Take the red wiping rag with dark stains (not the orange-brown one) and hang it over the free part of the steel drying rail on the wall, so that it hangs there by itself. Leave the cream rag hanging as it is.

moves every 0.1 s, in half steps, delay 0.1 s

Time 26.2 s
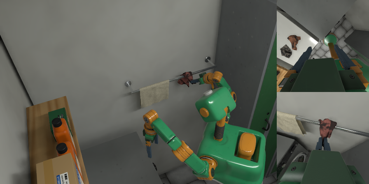C541 R568786597452562562582506557005e621793561 L497778456500600500540500592080e530743426

hold
hold
R501498498
hold
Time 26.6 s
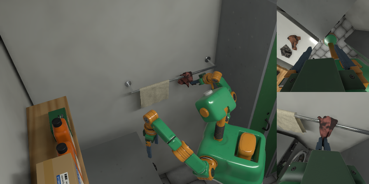C541 R568786597453563561582506557005e621792561 L497778456500600500540500592080e530743426

hold
hold
hold
hold
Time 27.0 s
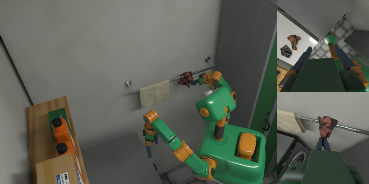C541 R568786597453563561582506557005e621792561 L497778456500600500540500592080e530743426

hold
hold
hold
R502514501502498501500
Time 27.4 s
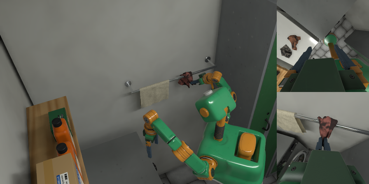C541 R568786597452563561582506557005e621792561 L497778456500600500540500592080e530743426

R501528506501494503500
R499540512501492503500
R496546517499492502500
R490546525499492502500
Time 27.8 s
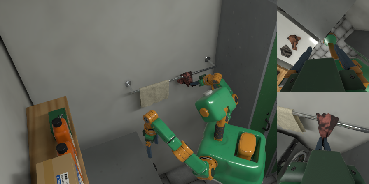C541 R567793600449562559579507561005e625799558 L497778456500600500540500592080e530743426

R489540531499492502500
R491530528500494500500e501516496
R494518520500496500500
R496508509
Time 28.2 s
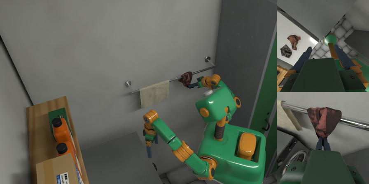C541 R565800605445563556576508565005e626802556 L497778456500600500540500592080e530743426

hold
hold
R502498497
hold
